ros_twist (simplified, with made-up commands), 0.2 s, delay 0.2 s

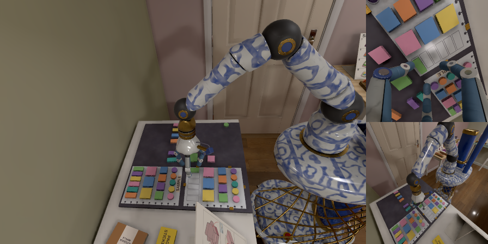R 561 103 48, 0 20 -98, 87 49 10, 59, tips 0 -37 147, 32 19 147, -32 18 147. Base. Camera 473 565 715, 14 -72 -68, -99 -9 -11

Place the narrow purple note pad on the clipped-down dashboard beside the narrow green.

twist: {linear: {x: 0.139, y: -0.126, z: -0.004}, angular: {x: 0.00, y: 0.00, z: 0.00}}
gripper: {position: 0.059}
thumb: {thumb_x: 0.000, thumb_y: 0.000, thumb_z: 0.000}
index: {index_x: 0.000, index_y: 0.000, index_z: 0.000}
middle: {middle_x: 0.000, middle_y: 0.000, middle_z: 0.000}
cmd_vel: {linear: {x: 0.000, y: 0.000}, angular: {z: 0.00}}
